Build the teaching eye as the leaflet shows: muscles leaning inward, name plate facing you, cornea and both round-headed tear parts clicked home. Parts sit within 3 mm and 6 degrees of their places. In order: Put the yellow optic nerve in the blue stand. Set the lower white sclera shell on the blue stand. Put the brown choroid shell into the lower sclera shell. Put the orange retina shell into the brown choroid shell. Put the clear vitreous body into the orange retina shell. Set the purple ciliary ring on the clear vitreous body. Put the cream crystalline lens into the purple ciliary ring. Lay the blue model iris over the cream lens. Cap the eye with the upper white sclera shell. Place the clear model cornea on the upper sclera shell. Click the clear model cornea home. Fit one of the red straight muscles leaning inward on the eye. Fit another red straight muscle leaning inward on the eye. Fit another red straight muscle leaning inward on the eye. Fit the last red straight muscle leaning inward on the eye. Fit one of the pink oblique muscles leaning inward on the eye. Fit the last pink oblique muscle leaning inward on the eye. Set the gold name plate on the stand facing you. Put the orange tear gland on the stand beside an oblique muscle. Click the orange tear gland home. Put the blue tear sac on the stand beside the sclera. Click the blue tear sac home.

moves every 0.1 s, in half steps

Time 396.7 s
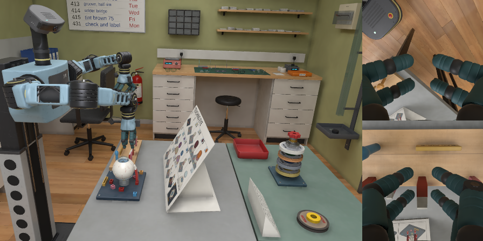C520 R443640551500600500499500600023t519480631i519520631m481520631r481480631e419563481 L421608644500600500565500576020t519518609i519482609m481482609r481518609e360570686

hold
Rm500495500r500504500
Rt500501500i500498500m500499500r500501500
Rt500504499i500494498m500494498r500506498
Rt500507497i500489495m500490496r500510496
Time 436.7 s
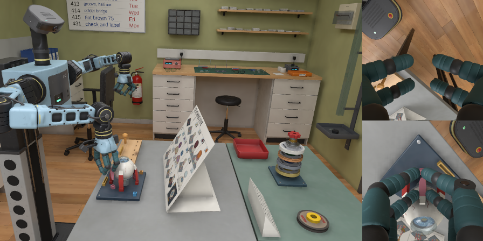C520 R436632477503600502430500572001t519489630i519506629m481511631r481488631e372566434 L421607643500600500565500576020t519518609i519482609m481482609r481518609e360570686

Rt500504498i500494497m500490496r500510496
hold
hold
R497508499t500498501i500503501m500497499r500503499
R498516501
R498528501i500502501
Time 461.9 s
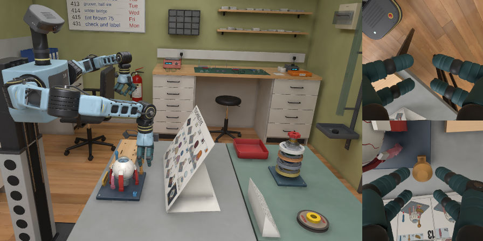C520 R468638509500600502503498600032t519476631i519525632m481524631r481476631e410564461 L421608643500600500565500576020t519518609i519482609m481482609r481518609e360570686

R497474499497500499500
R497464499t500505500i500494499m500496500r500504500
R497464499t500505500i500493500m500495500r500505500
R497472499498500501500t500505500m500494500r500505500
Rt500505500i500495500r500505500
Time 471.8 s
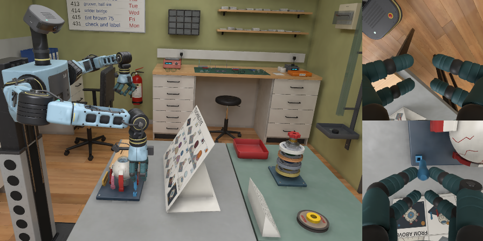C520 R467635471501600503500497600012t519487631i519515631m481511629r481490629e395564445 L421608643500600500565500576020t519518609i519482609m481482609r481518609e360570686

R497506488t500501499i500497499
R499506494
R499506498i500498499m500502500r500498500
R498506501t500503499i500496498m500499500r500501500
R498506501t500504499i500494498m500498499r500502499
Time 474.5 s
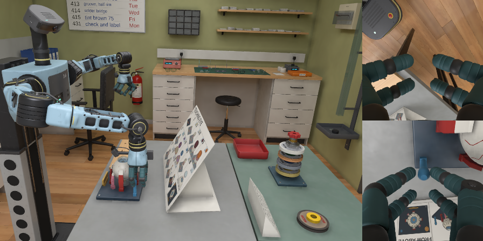C520 R467637469501600502500498600015t519485631i519516631m481516631r481484631e395565445 L421607643500600500565500576020t519518609i519482609m481482609r481518609e360570686

R503464505t500506500i500494500m500495500r500505500
R501474506497500502500t500506500i500494500m500494500r500506500
Rt500506500i500494500r500506500
Rt500506500i500494500m500495500r500506500
Ri500494500m500494500r500506500
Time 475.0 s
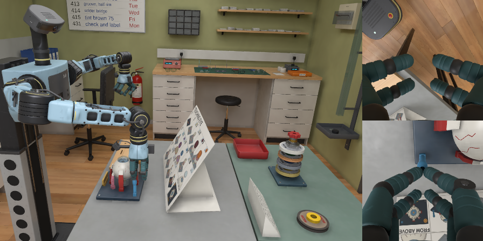C520 R467633470500600500500500600000t519493632i519508631m481510631r481492631e396564446 L421608643500600500565500576020t519518609i519482609m481482609r481518609e360570686

R497504499t500501499i500498499m500496499r500503499
R499510498t500516491i500477487m500478488r500522487
R499516498t500520489i500471482m500473483r500528483
R501518497t500515493i500478488m500480489r500521489
R501520497t500507497i500488494m500490495r500510495e509502506
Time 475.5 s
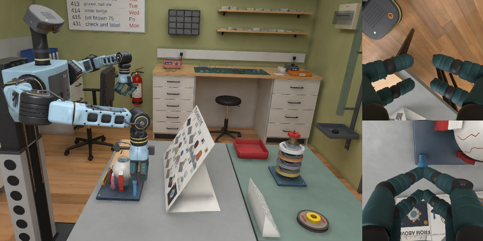C520 R468634470500600500500500600000t519496630i519506631m481506631r481495631e396564446 L421607643500600500565500576020t519518609i519482609m481482609r481518609e360570686

R501524497t500505498i500491496m500493497r500507497
R501530497
R502532496t500506498i500490496r500508496
R502532496
hold
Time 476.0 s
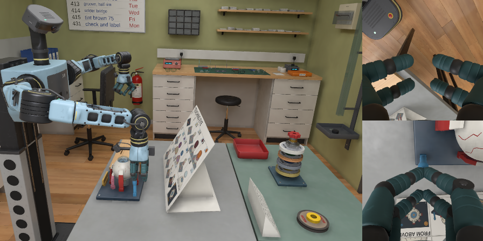C520 R468634470500600500500500600000t519496630i519507631m481506631r481495631e397564447 L420607644500600500565500576020t519518609i519482609m481482609r481518609e360570686

hold
hold
R499516498
R497498499t500505499
R496476500502498496500t500498500i500498498m500500498r500500498
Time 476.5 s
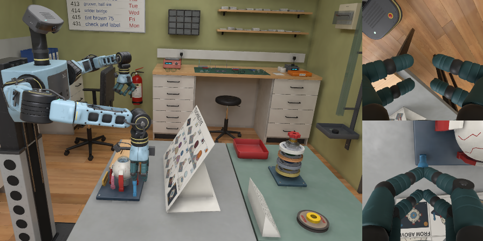C520 R468634470499600500500500600000t519496630i519507631m481507631r481495631e397564447 L421608644500600500565500576020t519518609i519482609m481482609r481518609e360570686

R491452501504492495500t500484501i500512500m500514500r500486500
R471422499510474489500t500475501i500522500m500523501r500476501
R447404498517452485500t500478501i500522501m500521501r500478501
R421402495523428476500t500487500i500514500
R406408493528412469500
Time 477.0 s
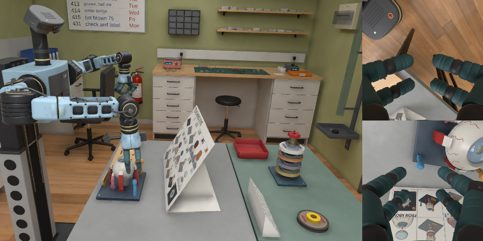C520 R462622470506600507480494598041t519471632i519528632m481528632r481472632e387562440 L421607643500600500565500576020t519518609i519482609m481482609r481518609e360570686

R395416490528402461500
R390420490525400456500
R391428492520410457500
R400436494515424460500
R418450497512444469500
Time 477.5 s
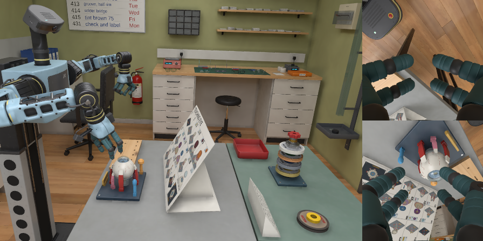C520 R441605468522592531424496564045t519469631i519530631m481530631r481470631e359568431 L421607643500600500565500576020t519518609i519482609m481482609r481518609e360570686

R440462498508462479500
R462476500
hold
hold
R496498500500498500500
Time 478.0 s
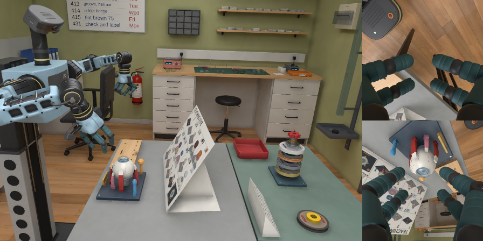C520 R435602468524590537416500554045t519469631i519530631m481530631r481470631e350571431 L421607643500600500565500576020t519518609i519482609m481482609r481518609e360570686

hold
hold
hold
hold
hold
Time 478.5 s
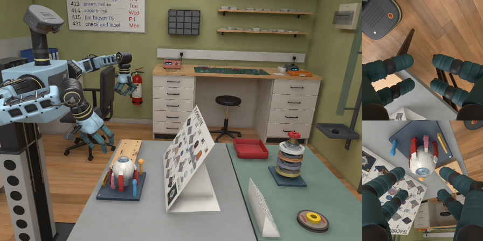C520 R435602468523590537416500554045t519469631i519530631m481530631r481470631e350571431 L421607643500600500565500576020t519518609i519482609m481482609r481518609e360570686

hold
hold
hold
hold
hold
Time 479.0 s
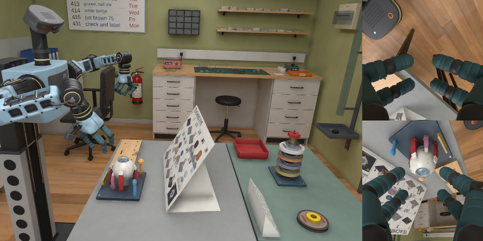C520 R435602468523590537416500554045t519469631i519530631m481530631r481470631e350571431 L421607643500600500565500576020t519518609i519482609m481482609r481518609e360570686

done
